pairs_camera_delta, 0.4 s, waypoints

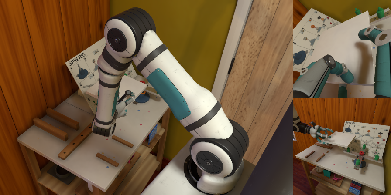R -124 -3 1158, 11 -40 91, -10 90 41, 61, tips 0 18 114, 57 -18 147, 29 42 147, -26 39 148, -57 -18 147. Base. Camera 952, 7 -76 -65

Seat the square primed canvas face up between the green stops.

position x=+55 y=-42 z=+60 rotation rx=+1.6 ry=+0.2 rz=-0.1 grip=-15 thumb thumb_x=+0 thumb_y=+2 thumb_z=-2 index index_x=+0 index_y=+0 index_z=+0 middle middle_x=+0 middle_y=-3 middle_z=+0 ring ring_x=+2 ring_y=-8 ring_z=-1 little little_x=+0 little_y=+0 little_z=+0
